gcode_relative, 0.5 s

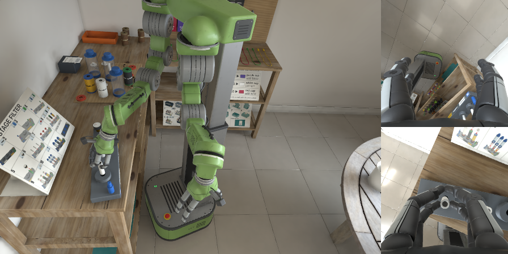R 472 149 139, 42 3 -91, 7 -100 0, 0, tips 19 -6 146, 18 7 146, -18 17 146, -18 -15 147. L 180 511 221, 0 0 -100, 98 20 0, 126, tips 18 74 147, 18 -74 147, -18 -74 147, -18 74 147. Base. Camera 431 861 965, -35 -65 -68, -91 41 8

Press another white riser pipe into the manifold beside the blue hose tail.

T1 G91 G1 X0.5 Y-0.2 Z-2.6
